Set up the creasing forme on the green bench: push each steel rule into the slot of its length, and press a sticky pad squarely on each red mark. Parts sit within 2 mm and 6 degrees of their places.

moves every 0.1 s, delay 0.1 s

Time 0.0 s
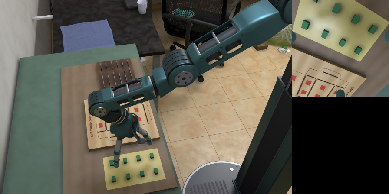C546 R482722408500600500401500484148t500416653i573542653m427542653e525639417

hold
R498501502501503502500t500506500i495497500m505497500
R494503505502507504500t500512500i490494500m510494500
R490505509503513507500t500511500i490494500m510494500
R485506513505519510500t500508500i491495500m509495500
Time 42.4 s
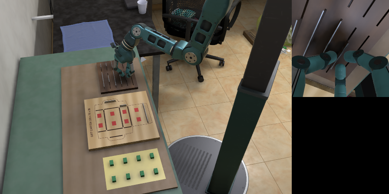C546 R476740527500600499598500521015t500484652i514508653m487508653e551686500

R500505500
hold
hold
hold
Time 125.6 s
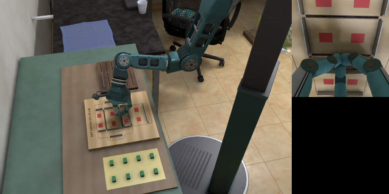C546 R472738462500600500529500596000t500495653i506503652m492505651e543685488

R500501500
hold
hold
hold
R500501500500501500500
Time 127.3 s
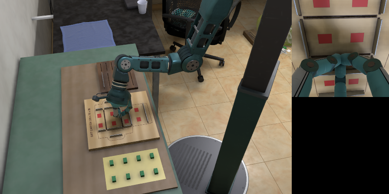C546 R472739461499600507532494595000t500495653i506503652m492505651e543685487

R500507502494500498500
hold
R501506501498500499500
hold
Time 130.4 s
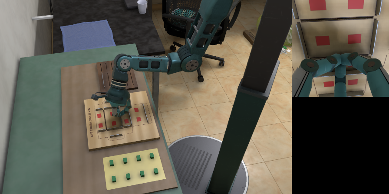C546 R472739462499600507534494594000t500495653i506503651m492505651e543685487

R501504500498500500500
R500505500496500499500
R500505502494500498500
R500503501495500499500
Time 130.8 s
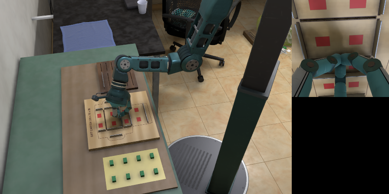C546 R472741462499600503534497594000t500495652i506503651m492505651e543685488

hold
R500500500
hold
hold
R500502500
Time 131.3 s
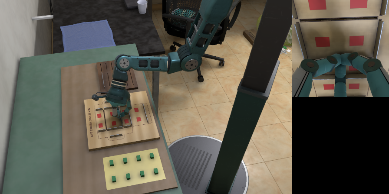C546 R472741462500600500534500594000t500495652i506503651m492505651e543685488

R500504500
R500506500
R500506500
hold
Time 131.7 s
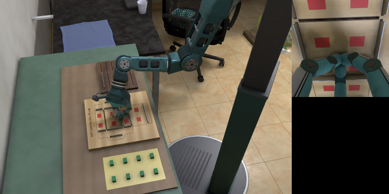C546 R472742462500600500534500594000t500495652i506503651m492505651e543685488

hold
Rt500511494i487493492m513492492
Rt500499500i499500500m501500500
Ri501500500m499500500
Rt500498500i501500499
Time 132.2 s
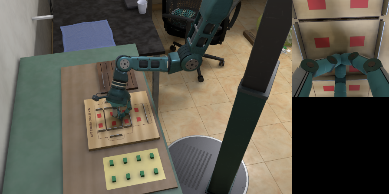C546 R472742462499600500534500594000t500495652i507504652m490505652e543685488

Rt500498500i501501499m499500499
Rt500496500i502501499m499501499
R500504500t500489501i504503500m494503500
Rt500487501i504503501m493504501
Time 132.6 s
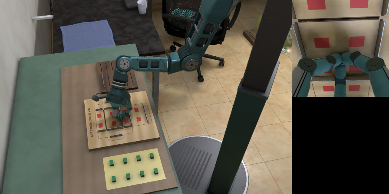C546 R472743462500600500534500594004t500493651i509505651m489507651e543685488

R500503500t500487502i505503502m492505502
Rt500490502m493504502
R500499500t500496502m498501502
R501492500t500503499i496498498m504498498
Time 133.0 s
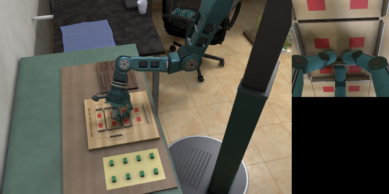C546 R471743462499600500534500594016t500483651i511507651m484509651e543685488

R500486501t500512495i486492492m514492493
R498483504t500518491i479488486m521488487
R495486511t500497502i506504503m496502503
R492492519t500494504i507504504m494503504
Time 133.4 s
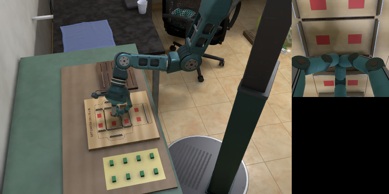C546 R471738463500600500534500594000t500491648i504502647m492505647e543685488

R487496529500499500500t500500501i499499500m502499500
R482498540t500498501i503502501m498501501
R479498546t500498501i505503502m498501502
R479499548500499500500
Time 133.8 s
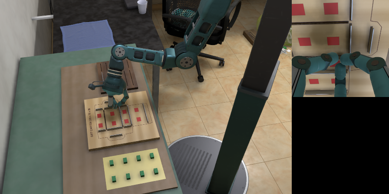C546 R466735474500600500533500594006t500487651i508504650m490506650e538683491

R479499548
R479500549501499500500
R478501548
R478503548
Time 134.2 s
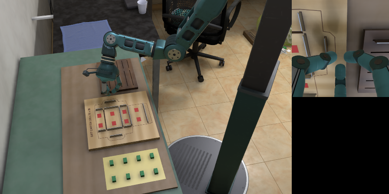C546 R457735497500600500532500595015t500484652i514508652m487508652e526677501

R480503545500499500500
R482503542
R485503535501499500500
R489503524
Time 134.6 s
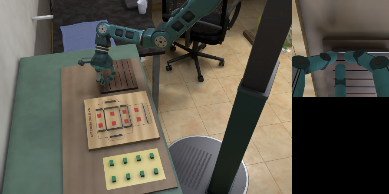C546 R450737514500600499531501595015t500484652i514508652m487508652e517670509

R493506514
R497509506
R500511501
R500509499
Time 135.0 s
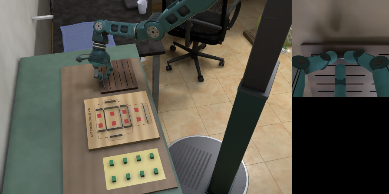C546 R447739521500600500531500595015t500484652i514508652m487508652e511664514

R500507499
R500503500
hold
hold
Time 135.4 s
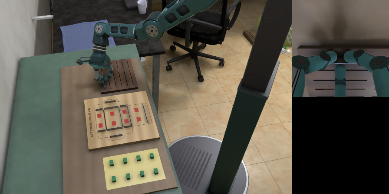C546 R447742521500600500531500595015t500484652i514508652m487508652e510663514

hold
Rt500504500i496498500m504498500
hold
Rt500504500i496498500m504498500
Rt500504500i496498500m504498500
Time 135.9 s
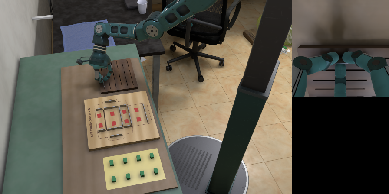C546 R447742521500600500531500595008t500488652i511506652m489506652e510664514

Rt500504500i496498500m504497500
Rt500505500i496498500m500500499
Rt500505500i500500499m500500499
Rt500504498i494497497m508495496
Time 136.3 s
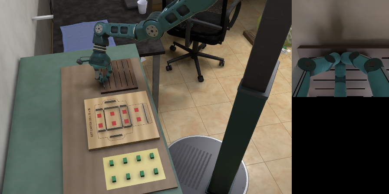C546 R447742521500600500531500595003t500492653i508505653m489506653e510664514

Rt500511493i485491490m519489490
Rt500518487i476486482m527484481
R500497500t500519486i475486480m528484478
R500492500t500519488i476486481
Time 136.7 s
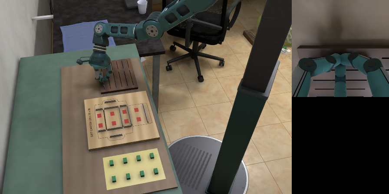C546 R447742521500600500531500595000t500494651i506503651m492505653e510664514

R500486498t500518488m527484479
R500481495
R502482489
R503489480
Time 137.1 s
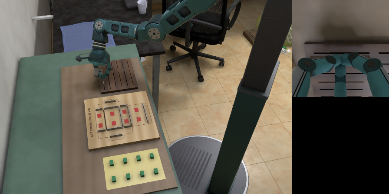C546 R447736520500600501531500595000t500494651i506503651m492505653e512666513

R505495469
R506497458
R507497451
R507498448
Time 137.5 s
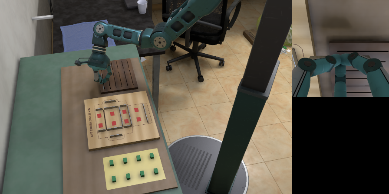C546 R449733503500600501531499595000t500494651i506503651m492505653e519673503

R507499449
R508500450
R508501449
R507502449
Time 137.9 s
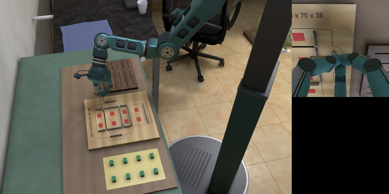C546 R452733481500600501531499595000t500494651i506503651m492505653e523677494

R506502451
R507503455499500500500
R506503464
R504503475
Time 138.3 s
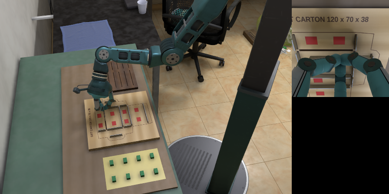C546 R454734464500600501531499595000t500494651i506503651m492505653e525677488

R502506485
R501512494
R500512499
hold
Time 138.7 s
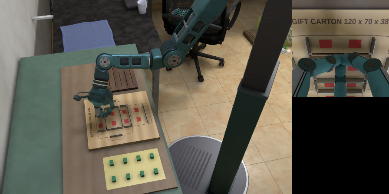C546 R455738459500600500531500595000t500494651i506503651m492505653e525677485

R499501500
R500500500
hold
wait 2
R500500500504500501500
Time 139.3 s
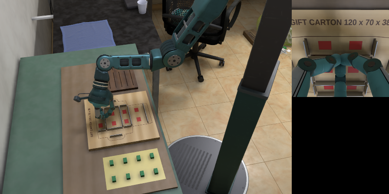C546 R455739459500600500531500595000t500494651i506503651m492505653e525677485

R501500499507500502500
R502501499
R502503500502501500500
R501504500
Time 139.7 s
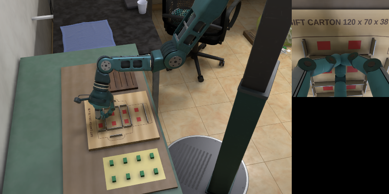C546 R455739459498600506531495595000t500494651i506503651m492505653e526678484

R500504499499500500500
R500504500496499499500
R500503502494500499500
R500502502495500499500
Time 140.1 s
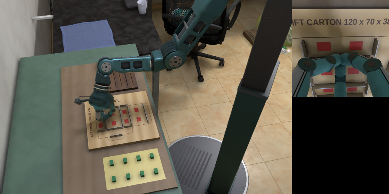C546 R455741459499600503531497595000t500494651i506503651m492505653e526678485

R500501501
hold
hold
R500502500
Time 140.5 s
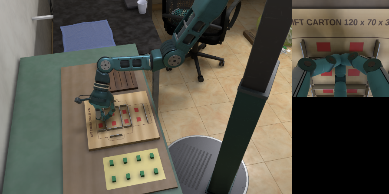C546 R455741459500600500531500595000t500494651i506503651m492505653e526678485

R500504500
R500505500
R501504500
R501504500
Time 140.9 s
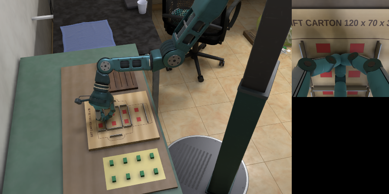C546 R455742459500600500531500595000t500494651i506503651m492505652e525677485

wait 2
Rt500516490i479488484m524486482
Rt500506495i490494492m513492490
Rt500495500i503502499m500500498
Rt500491501i508505501m495503500
Rt500491502i509505502m494503501
